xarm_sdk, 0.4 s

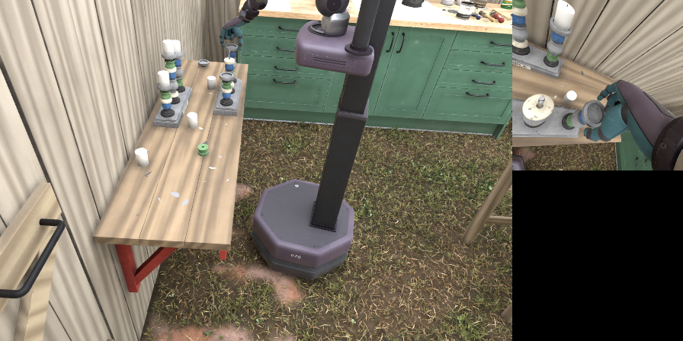R 474 -165 1009, -1 -1 -100, 99 -13 -1, 44, tips 16 6 125, 15 87 125, 6 43 74, -10 40 66, -21 39 60. Base. Camera -2 1367 1625, 16 -75 -64, -97 -25 6
arm.set_servo_cartesian([474.1, -164.6, 1009.0, -179.6, 0.6, 82.6])
arm.set_gripper_position(387)
arm.move_thumb(15.6, 6.3, 124.5)
arm.move_index(15.2, 86.9, 125.4)
arm.move_middle(6.4, 43.2, 74.5)
arm.move_ring(-9.8, 40.3, 66.3)
arm.move_little(-21.4, 38.9, 59.6)
base.move(0.0, 0.0, 0.0)

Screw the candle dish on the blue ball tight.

arm.set_servo_cartesian([472.3, -164.0, 1009.6, -179.9, 0.2, 141.9])
arm.set_gripper_position(388)
arm.move_thumb(15.6, 6.4, 124.5)
arm.move_index(15.2, 87.5, 125.3)
arm.move_middle(6.5, 43.2, 73.7)
arm.move_ring(-9.9, 40.5, 65.8)
arm.move_little(-21.0, 39.3, 59.3)
base.move(0.1, 0.0, 0.0)
